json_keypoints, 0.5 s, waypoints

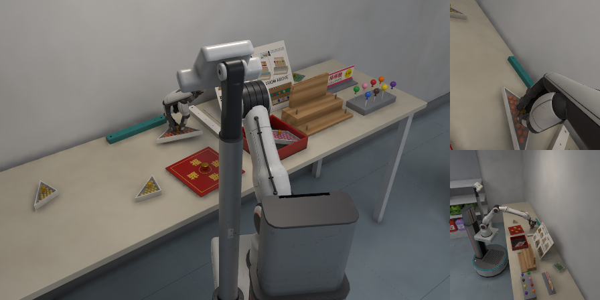R 729 279 61, 1 0 -100, 50 86 1, 4, tips 21 51 176, 34 76 179, 9 78 178, -14 60 80, -31 59 72. Base. Camera -815 257 1045, 81 -9 -58, -11 -99 1
{"arm": {"points": [728.4, 278.5, 180.8, 723.0, 268.6, 60.7, 735.3, 289.6, 60.9], "thumb": [21.0, 51.1, 176.3], "index": [34.4, 75.6, 178.5], "middle": [8.6, 78.0, 177.5], "ring": [-14.3, 59.5, 80.3], "little": [-31.0, 58.8, 72.4]}, "base": [0.0, 0.0, 0.000]}

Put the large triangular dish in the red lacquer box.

{"arm": {"points": [709.1, 224.1, 249.1, 705.3, 215.9, 129.0, 714.5, 233.6, 129.1], "thumb": [22.6, 61.6, 173.3], "index": [32.5, 69.0, 176.5], "middle": [8.6, 73.5, 176.0], "ring": [-14.2, 61.4, 79.4], "little": [-30.7, 59.4, 72.0]}}
